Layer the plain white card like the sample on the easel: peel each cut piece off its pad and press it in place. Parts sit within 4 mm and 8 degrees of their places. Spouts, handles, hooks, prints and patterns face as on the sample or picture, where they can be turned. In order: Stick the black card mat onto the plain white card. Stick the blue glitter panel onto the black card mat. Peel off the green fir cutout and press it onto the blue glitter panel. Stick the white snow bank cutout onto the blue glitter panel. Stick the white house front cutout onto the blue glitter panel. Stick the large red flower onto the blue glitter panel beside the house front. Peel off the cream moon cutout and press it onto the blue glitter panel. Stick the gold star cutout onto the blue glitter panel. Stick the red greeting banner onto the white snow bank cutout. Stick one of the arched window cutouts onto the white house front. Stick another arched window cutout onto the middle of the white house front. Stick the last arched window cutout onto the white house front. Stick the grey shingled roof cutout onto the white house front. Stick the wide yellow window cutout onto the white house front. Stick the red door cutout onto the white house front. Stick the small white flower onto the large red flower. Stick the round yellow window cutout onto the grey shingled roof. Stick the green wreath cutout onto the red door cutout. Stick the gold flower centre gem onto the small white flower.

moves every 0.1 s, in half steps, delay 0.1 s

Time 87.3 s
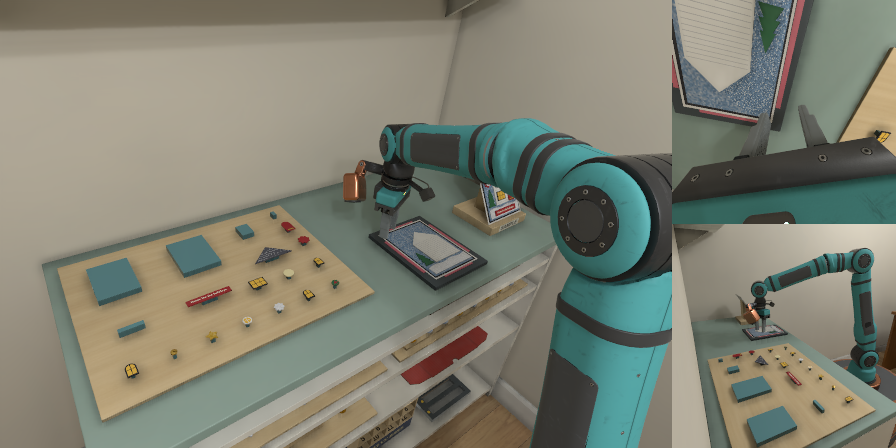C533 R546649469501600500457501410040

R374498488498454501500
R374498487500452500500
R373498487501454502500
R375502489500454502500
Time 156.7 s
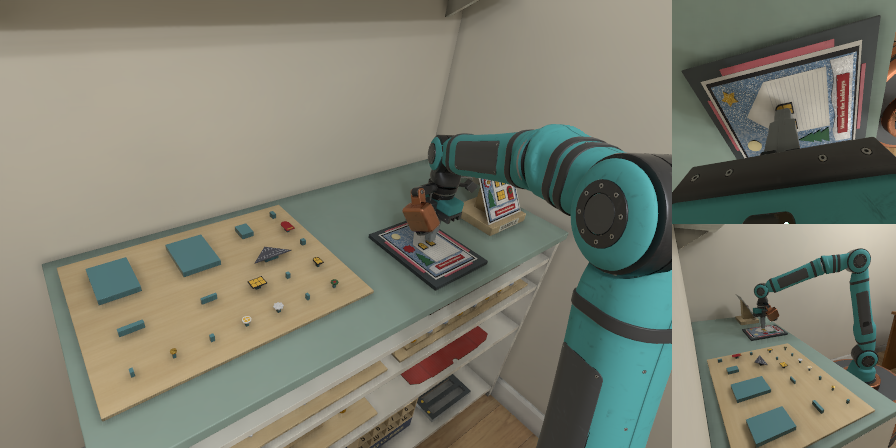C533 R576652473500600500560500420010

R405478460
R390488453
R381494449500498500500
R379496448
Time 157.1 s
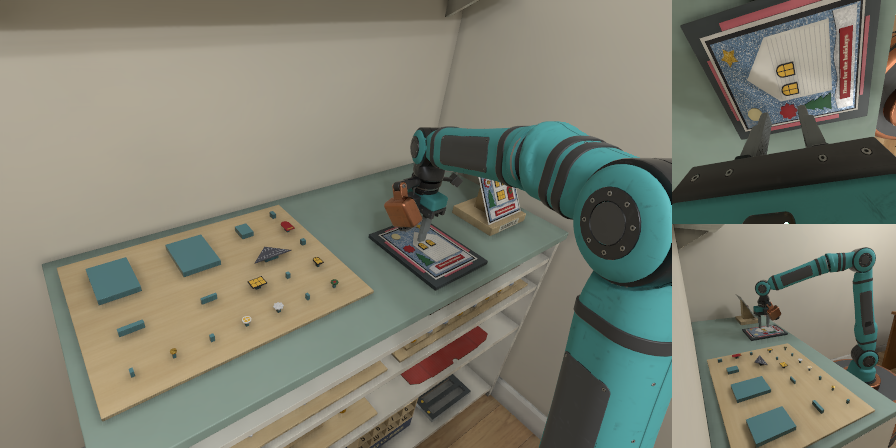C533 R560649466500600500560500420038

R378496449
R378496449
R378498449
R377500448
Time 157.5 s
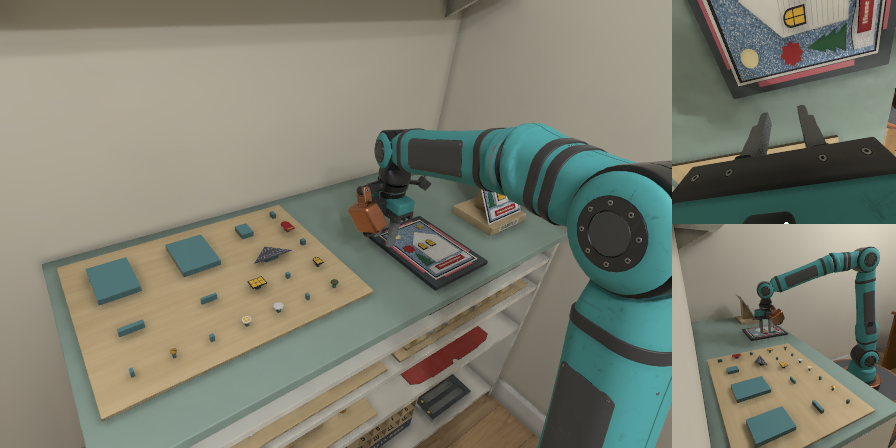C533 R543649459500600500560500420038

R377502448
R378504449
R390506453
R406506459
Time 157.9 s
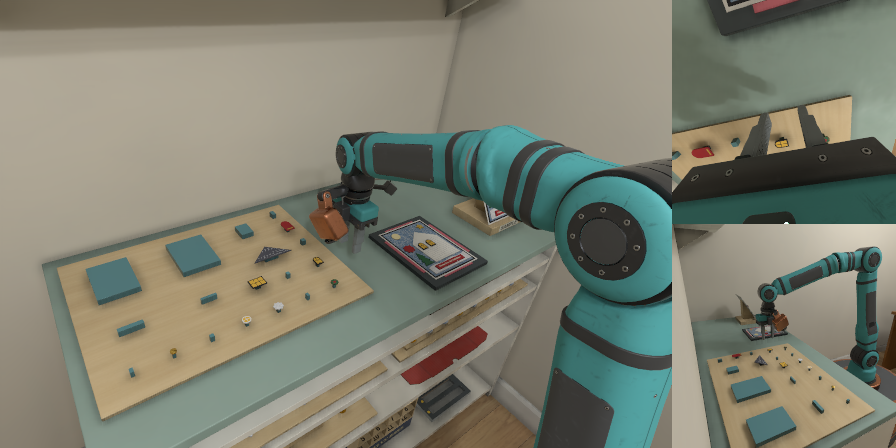C533 R520649450500600500560500420038

R428504469
R450502477
R471500486
hold
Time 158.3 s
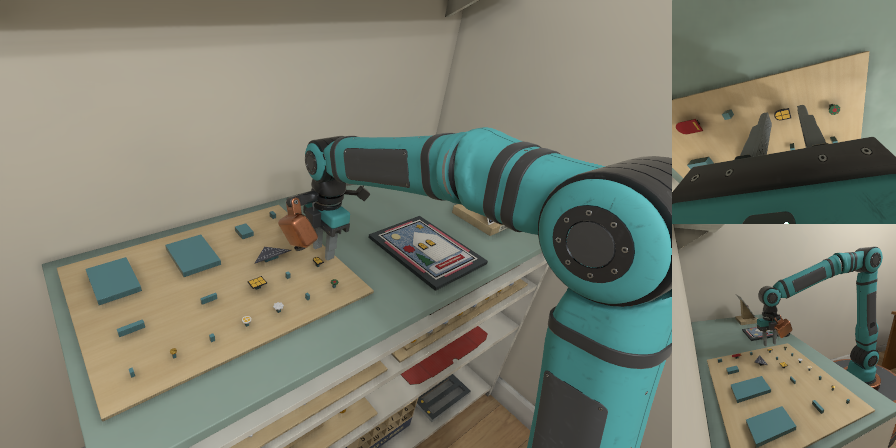C533 R509650446500600500560500420038

R495498496
hold
hold
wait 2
R498512499
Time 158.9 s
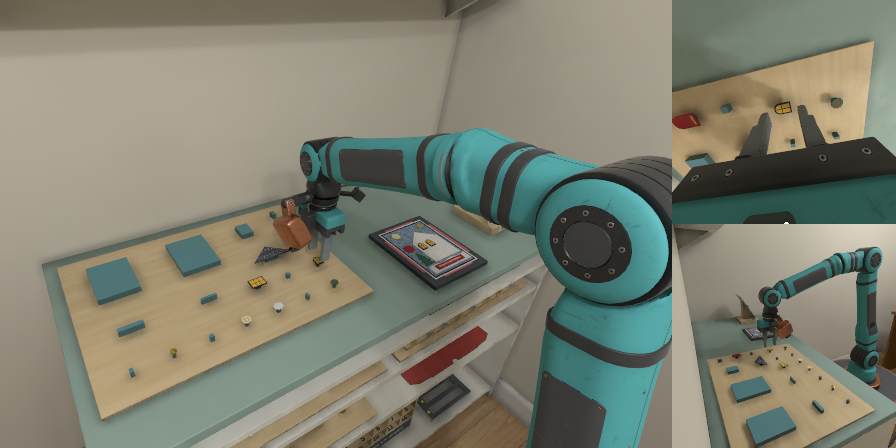C533 R507651445500600500560500420038

R497526500
R497532500
R499528502
hold
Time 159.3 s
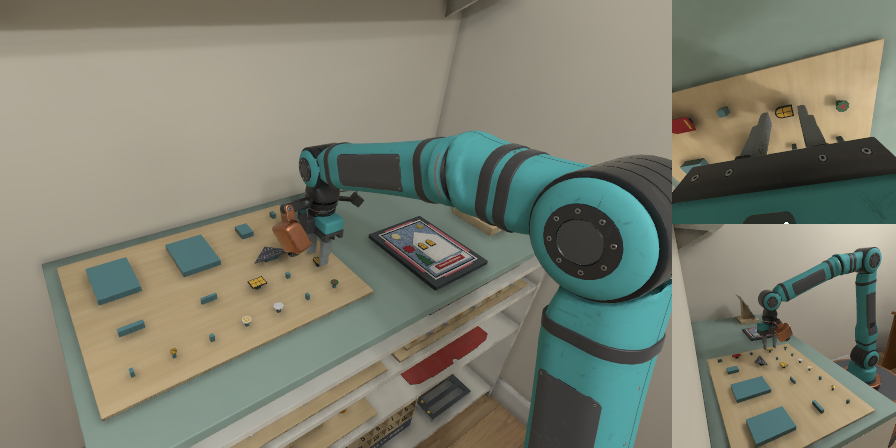C533 R507655446500600500560500420038

R501506498
hold
hold
hold
R500496497500500500486
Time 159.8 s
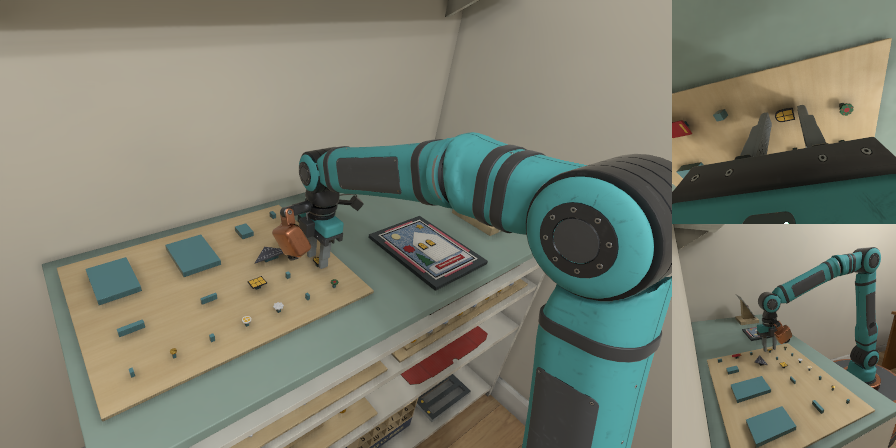C533 R507656446500600500560500420038

hold
hold
R501498498500500500497
R501494498
R501488498
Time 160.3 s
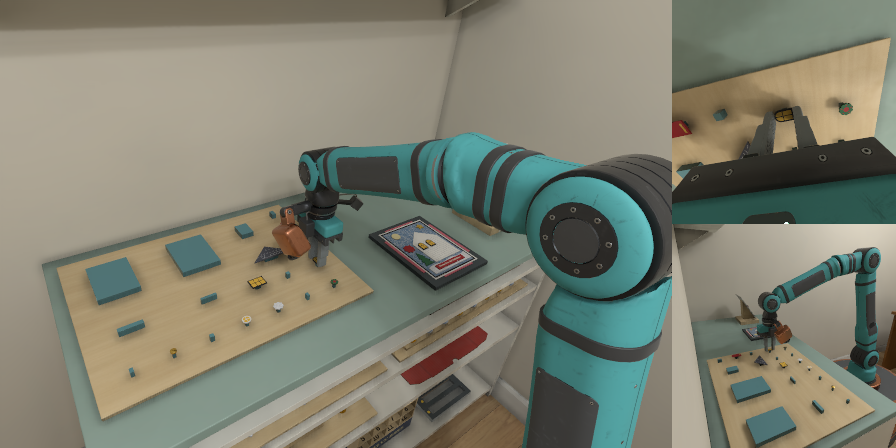C533 R507656446500600500560500420025

R506476499
R518462503
R538456513
R563460525
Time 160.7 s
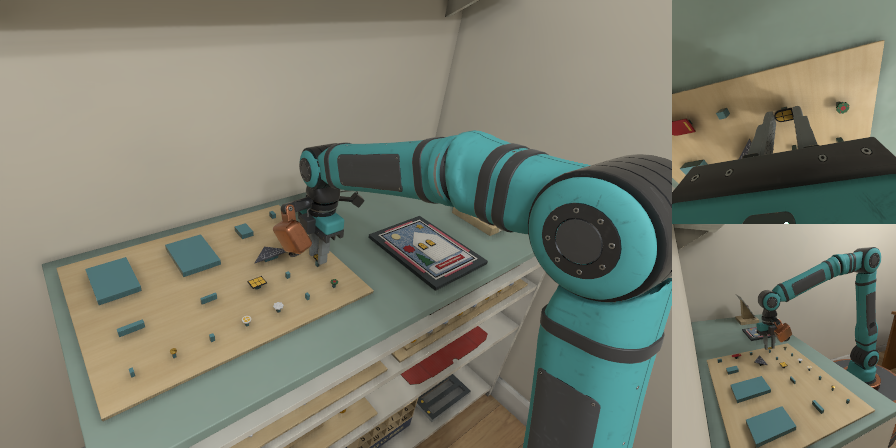C533 R508654446500600500560500420025

R591474536
R612486545
R625492550
R631494552
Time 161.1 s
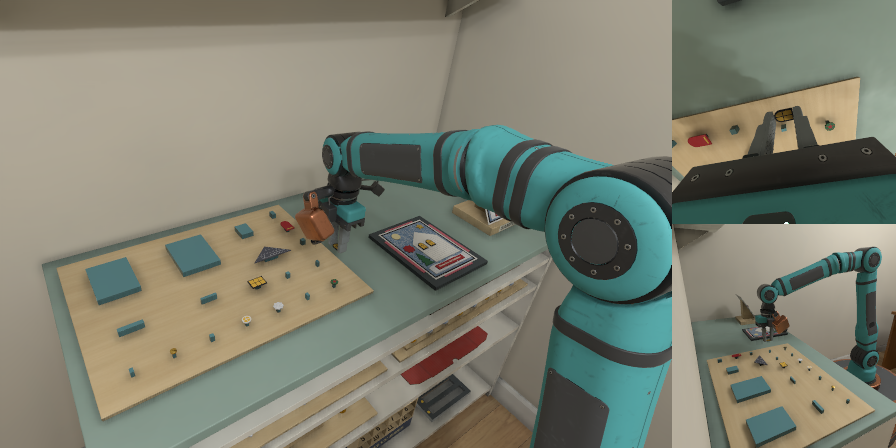C533 R523649452499600499560500420025

R634496552
R634496552
R634498552
R633500554
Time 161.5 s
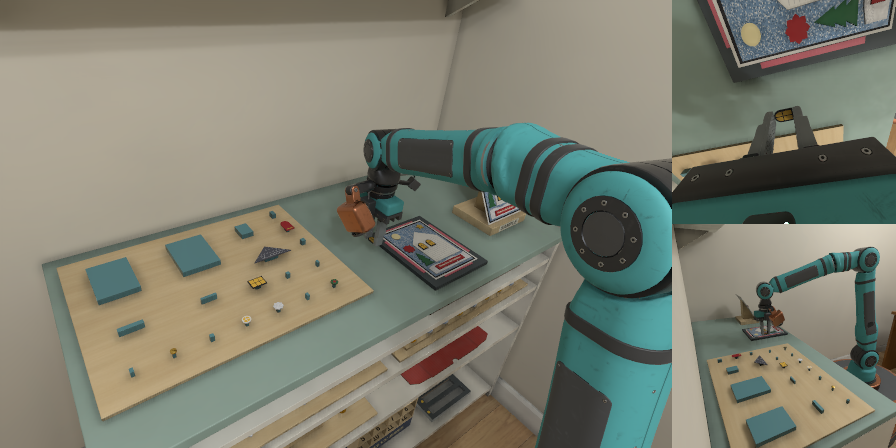C533 R544649461499600499560500420025

R634506555
R634510555501502498500
R628516550
R614518545
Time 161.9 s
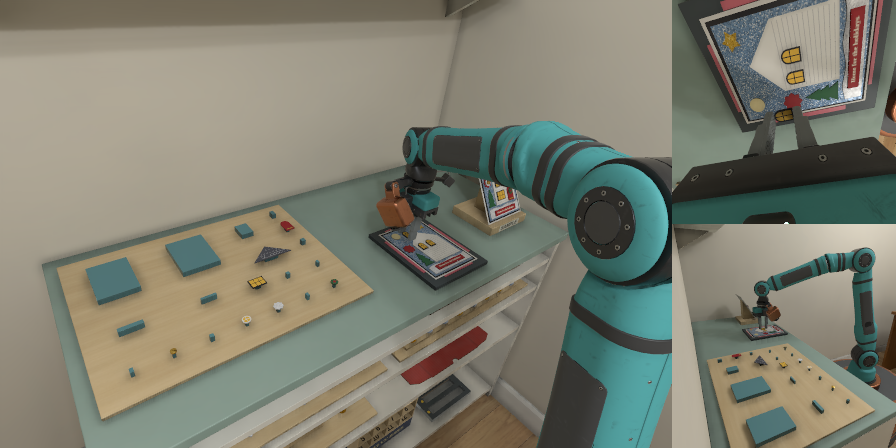C533 R566650471499600499560500420025

R593516536
R568512526
R544506515
R524502508
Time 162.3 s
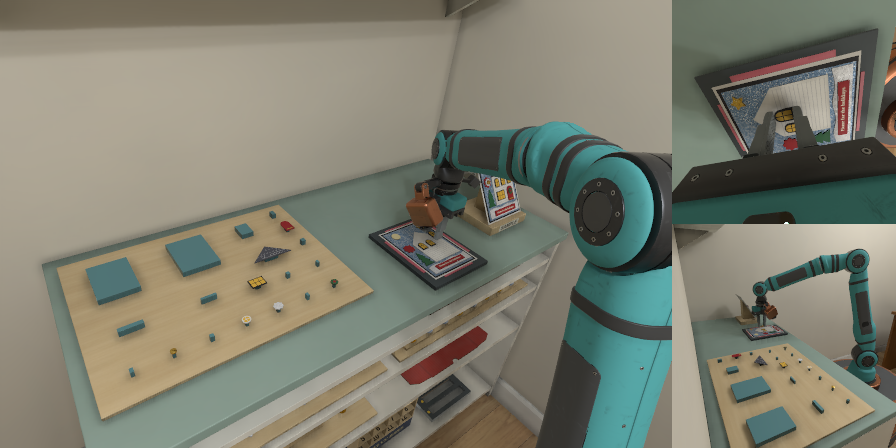C533 R580652476499600500560500420025

hold
hold
hold
hold
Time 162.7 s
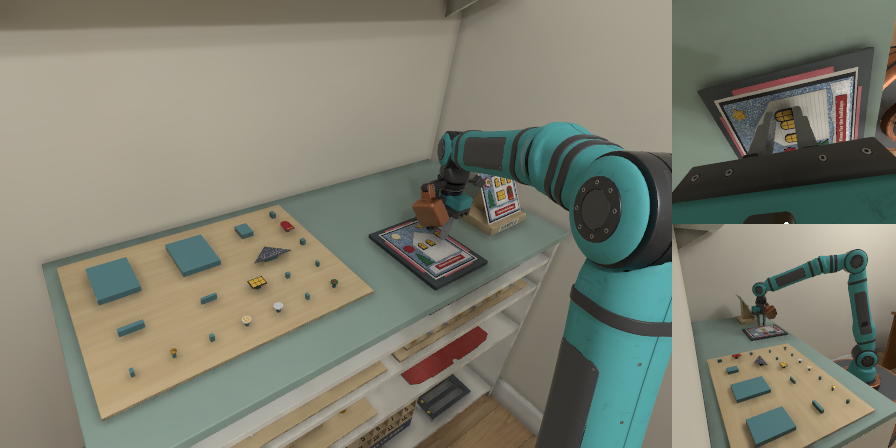C533 R583653477500600500560500420025

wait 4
R501508496
R501516496
R502522497
R501518498
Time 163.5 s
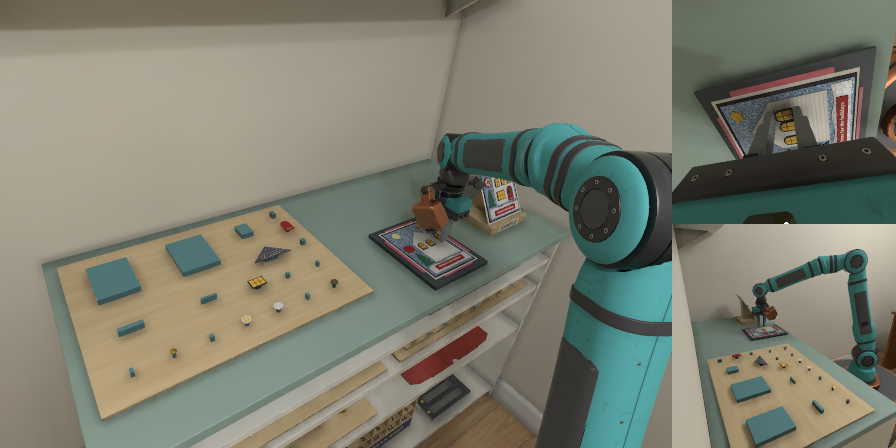C533 R583655477500600500560500420025

R501510498
hold
hold
hold
R501498498500500500503
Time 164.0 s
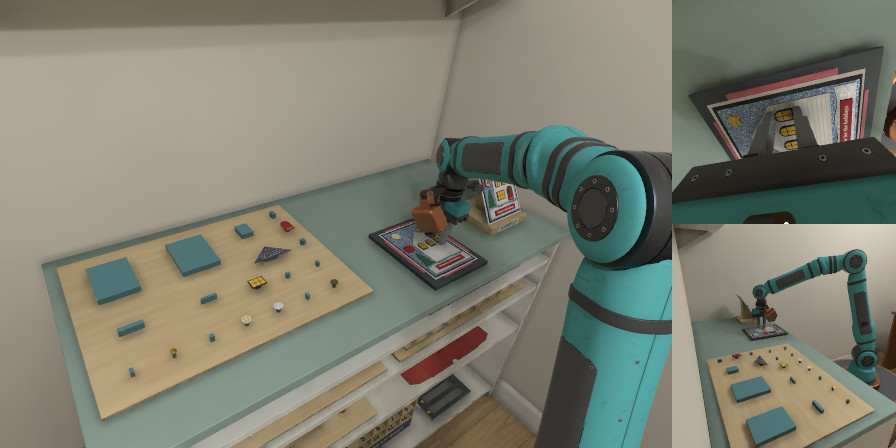C533 R583657477500600500560500420025

hold
R501492498
R500484497
R500480497
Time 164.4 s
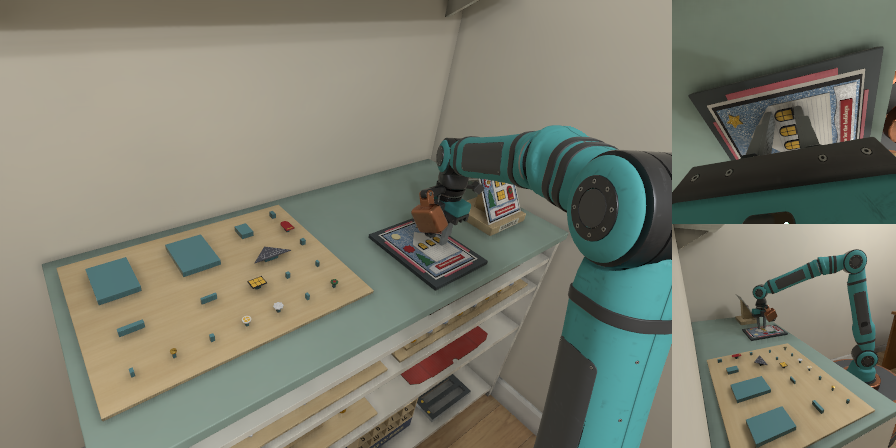C533 R583657477500600500560500420028

hold
R501490498
hold
R501496498500500500472
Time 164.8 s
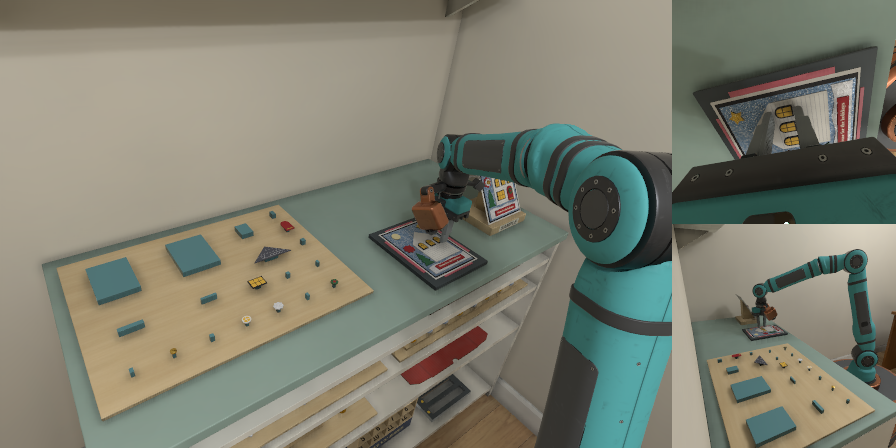C533 R583655477500600500560500420028

hold
hold
hold
R501498498
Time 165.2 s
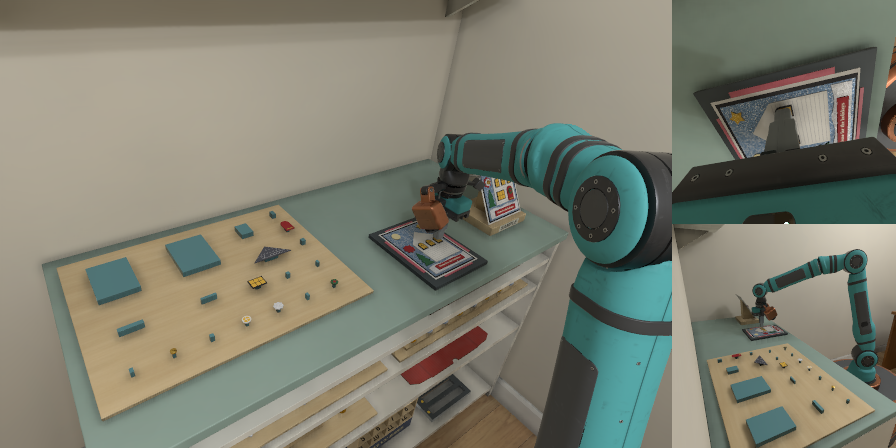C533 R583655477500600500560500420000

R501506498
R501514498
hold
R500506497
R500502497
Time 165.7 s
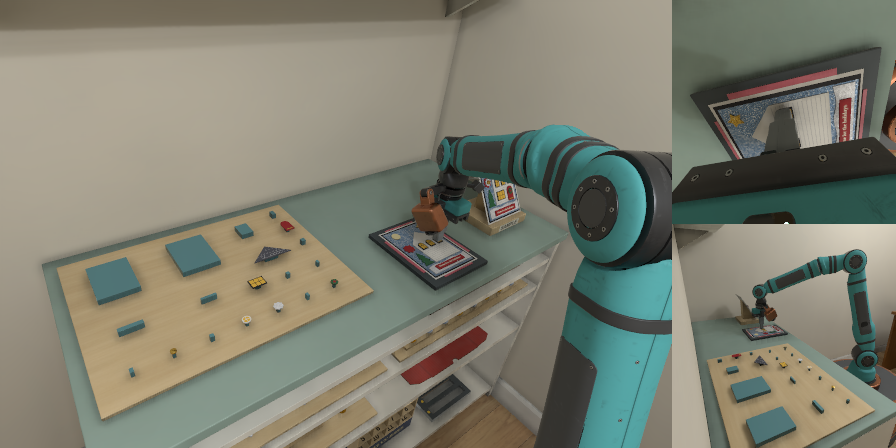C533 R583657477500600500560500420000

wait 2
R500496497
R498486496
R489468494
R474452491500500500540
R446452485502500501540
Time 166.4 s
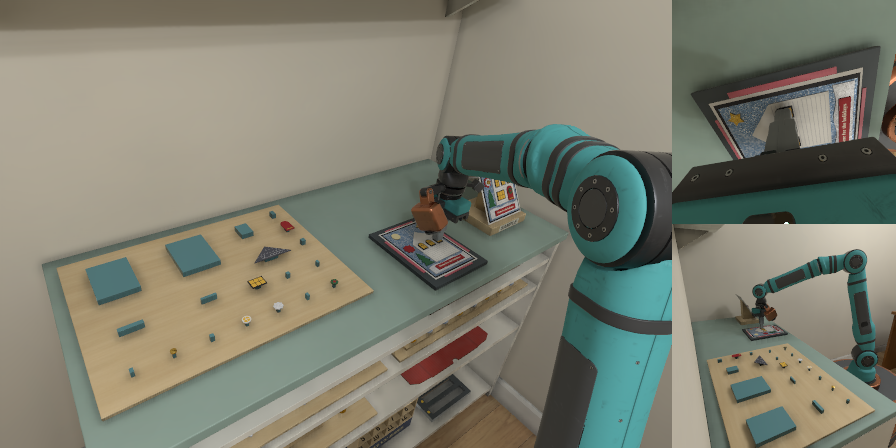C533 R583655477500600499560500420000

R420464477500500500540
R392480472500500500531
R375490467
R365494464
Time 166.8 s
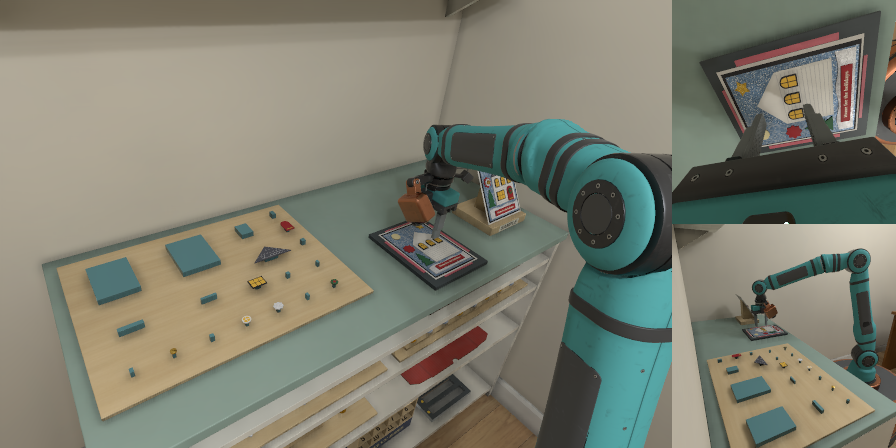C533 R571649474500600500560500420056

R361496462
R359496463
R359498463502498501500
R358498463
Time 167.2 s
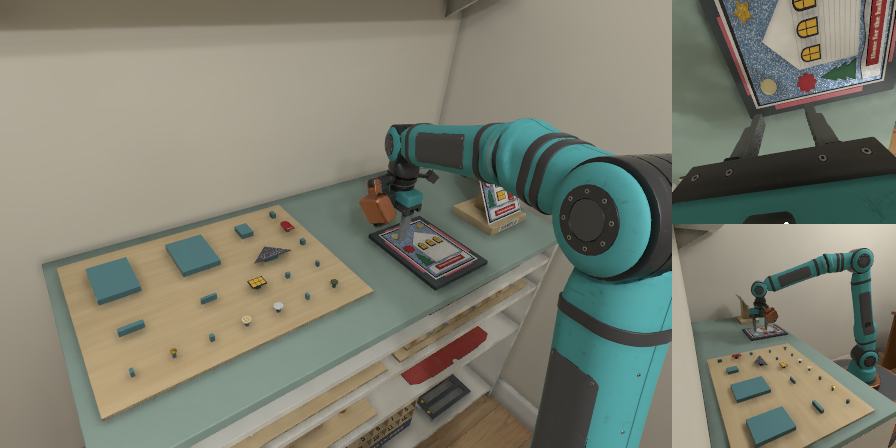C533 R546649468501600500560499420056

R359498463
R359498462
R357498464
R357498464
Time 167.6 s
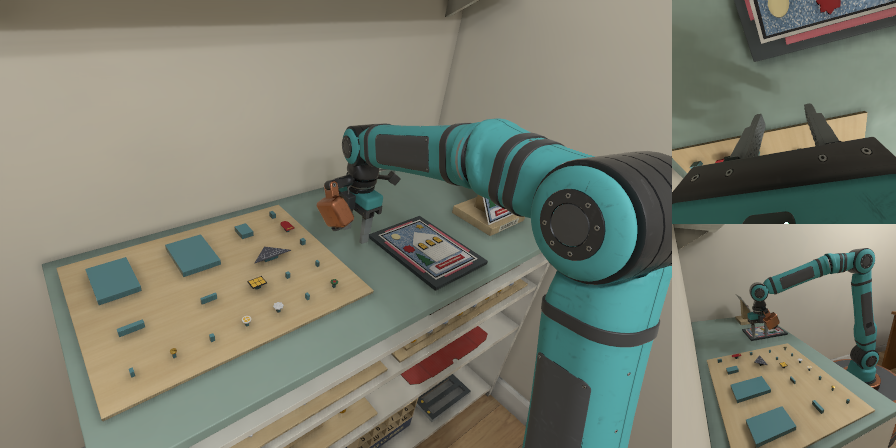C533 R526649463501600500560500420056

R359500462
R359502462
R360504463
R372506467
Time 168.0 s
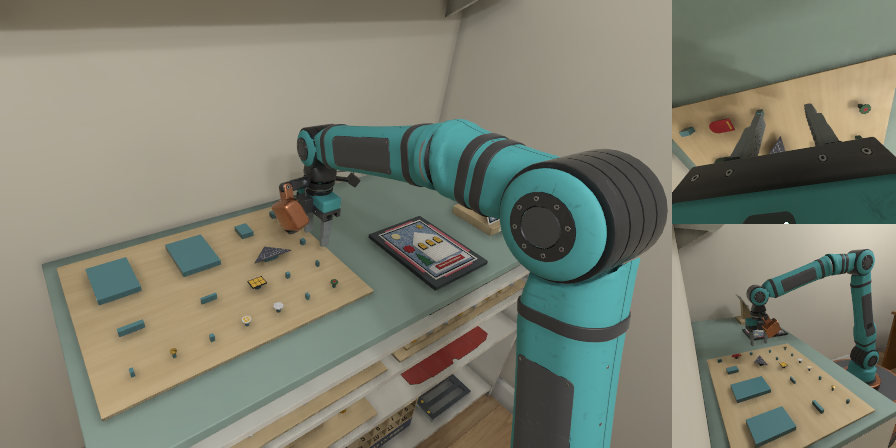C533 R502649457501600500560500420056

R390506470
R417506478
R442502484
R467500490
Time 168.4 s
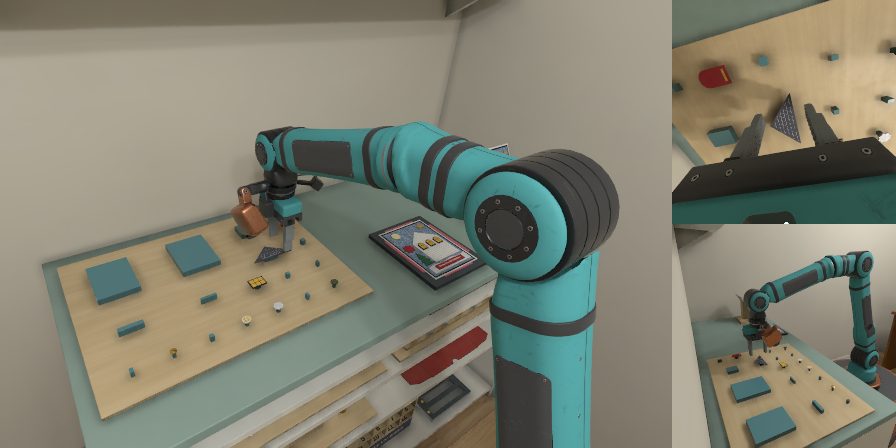C533 R482651452501600500560500420056

R485498494
hold
hold
hold
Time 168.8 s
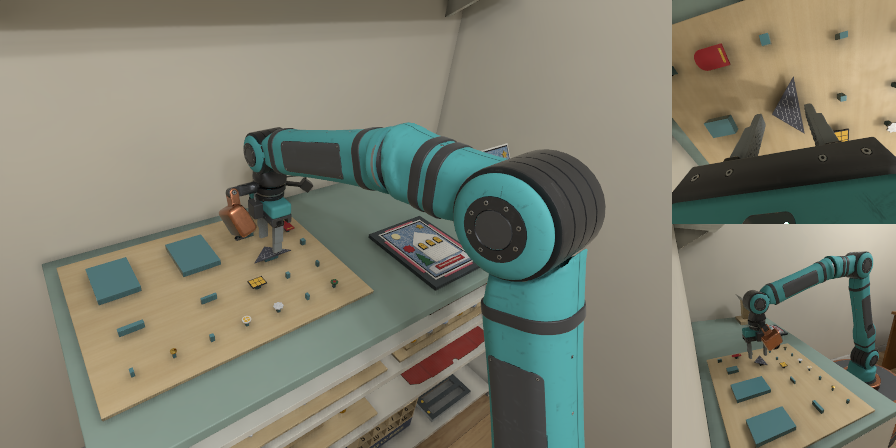C533 R479651452500600500560500420056

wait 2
R496506495
R494514491
R494522491
R498522493
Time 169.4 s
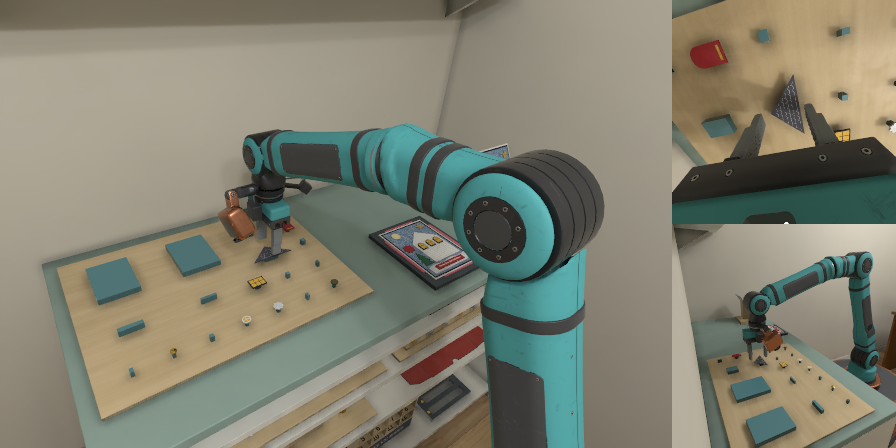C533 R478653451500600500560500420056

R501520496
R500514497
R500508497
hold
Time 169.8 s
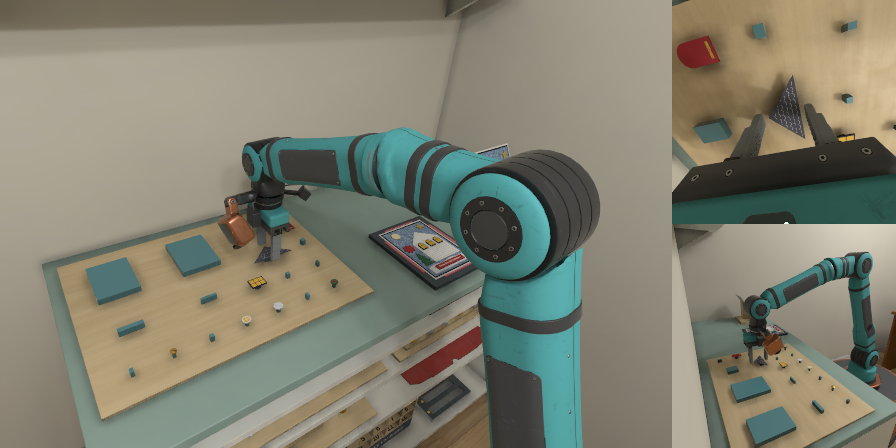C533 R478656451500600500560500420056

hold
hold
R501496498500500500497
R501496498500500500496
hold
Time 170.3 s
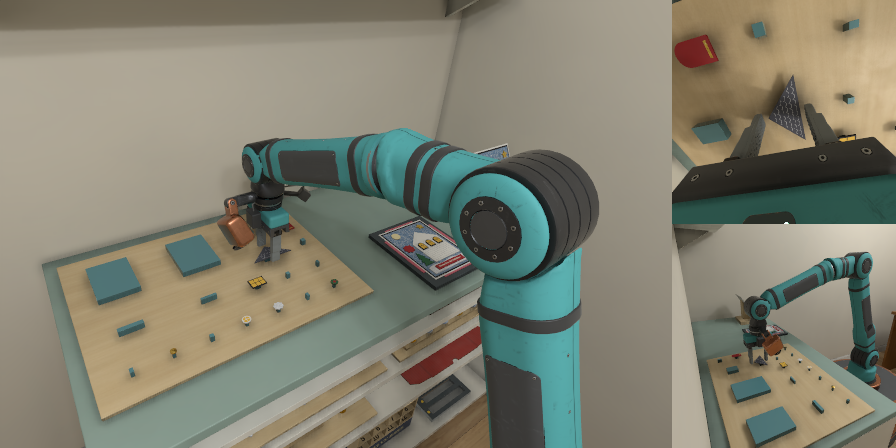C533 R478656451500600500560500420052

R500498497500500500497
hold
R500498497500500500497
hold
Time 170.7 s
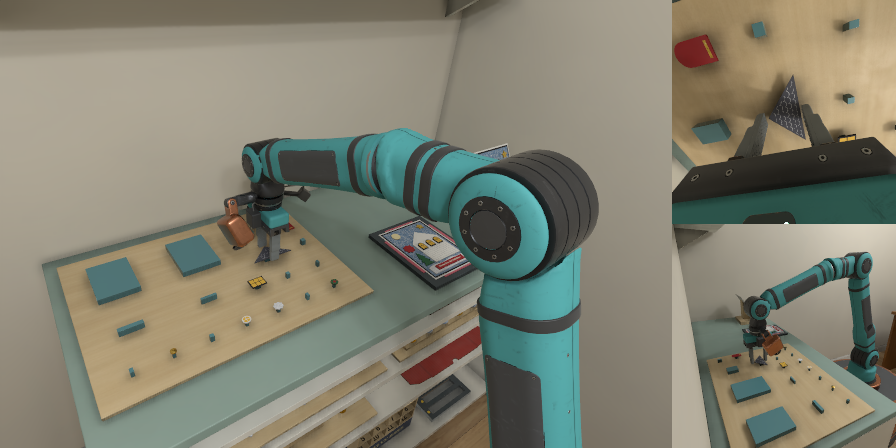C533 R478656451500600500560500420046

R501496498500500500497
hold
R501496498500500500497
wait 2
R501498498500500500496
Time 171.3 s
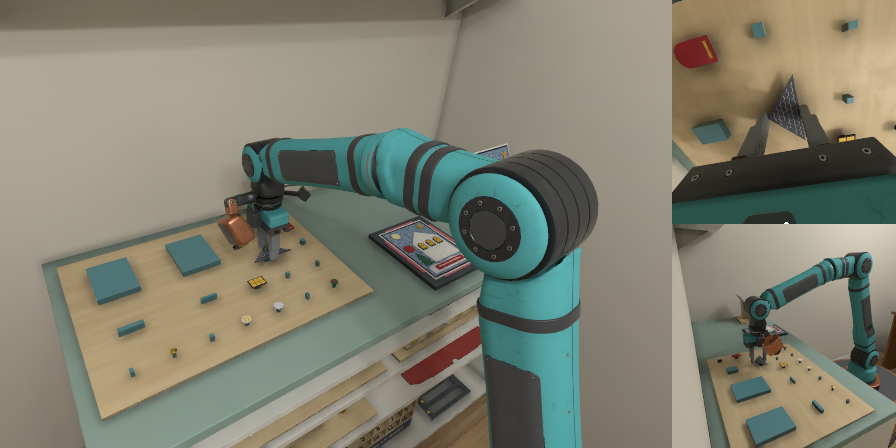C533 R478656451500600500560500420043

R501496498500500500508
R500496497498500499500
R500494497495500496500
R500492497490500493500
R501490498487500490500
R501490498484500488500
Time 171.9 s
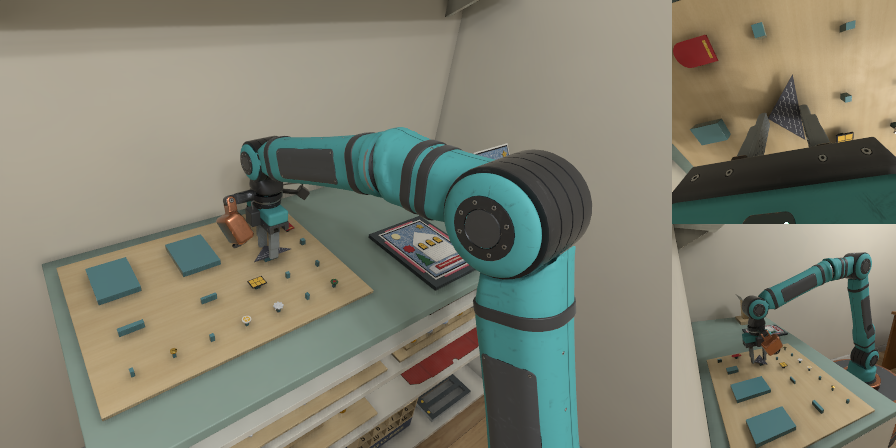C533 R478656451503600495560494420043

R501486498
R501482498
R510472500
R524464505
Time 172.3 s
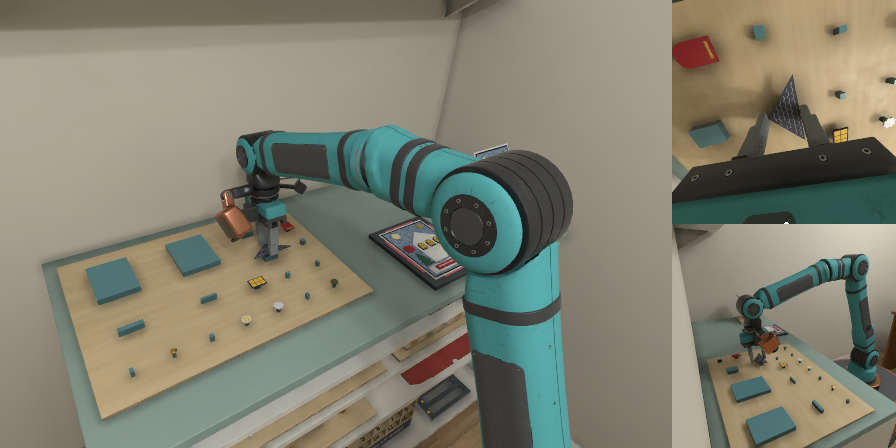C533 R478654451507599490560488421043

R549466515502500501500
R573472523
R600482531503500502500
R615490534503500502500
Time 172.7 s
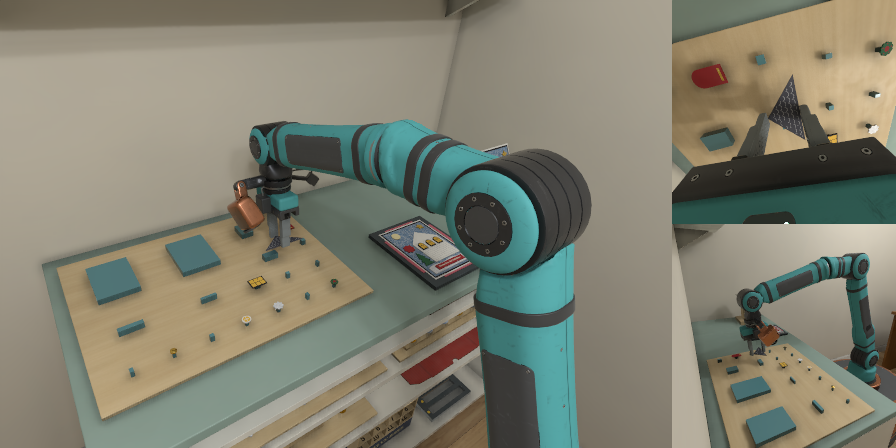C533 R488649454506599491560489421043

R624496539506500502500
R626496539
R628496540504500501500
R628498540504500501500
